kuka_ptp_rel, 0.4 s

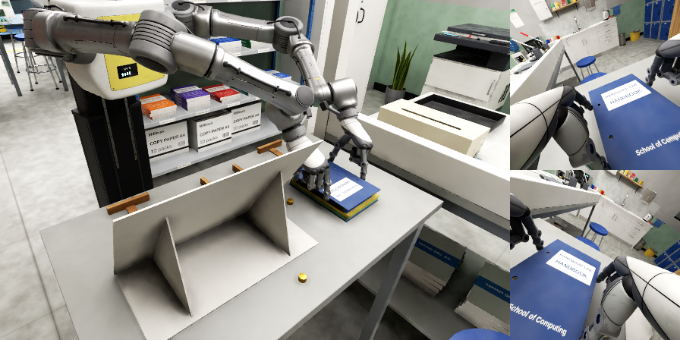R joints 98 16 -111 52 -98 49 -92, 777 51 49, 3 12 -99, 95 -30 -1, 69, tips 9 -9 132, 17 104 136, 7 47 81, -11 43 72. L joints 75 50 -89 78 77 -32 47, 811 206 48, -7 -25 -97, -98 18 2, 71, tips 9 8 133, 16 -111 134, 6 -47 81, -11 -43 71. Torso joints 722. Base. Camera 1054 -636 565, -48 69 -55, 81 59 4

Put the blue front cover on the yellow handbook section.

R: PTP_REL {A1 -0.56, A2 -0.73, A3 -0.08, A4 -0.94, A5 -0.12, A6 -0.12, A7 -0.02}
R: GRIP(53.9)
R: SET_index({index_x 0.0, index_y 1.0, index_z -0.1})
L: PTP_REL {A1 -0.53, A2 -0.15, A3 0.02, A4 -0.43, A5 -0.06, A6 0.43, A7 -0.38}
L: GRIP(56.1)
L: SET_index({index_x 0.0, index_y 5.6, index_z 1.8})
